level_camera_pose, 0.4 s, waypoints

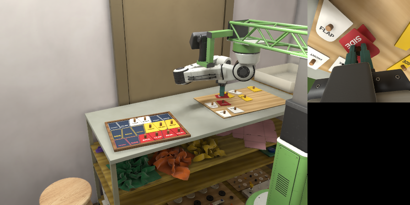R 453 684 1717, 0 100 1, 39 -1 92, 12. Base. Camera 762, -1 39 92, 100 3 0
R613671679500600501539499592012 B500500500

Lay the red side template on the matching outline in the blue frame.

R581671662500600500504500600000
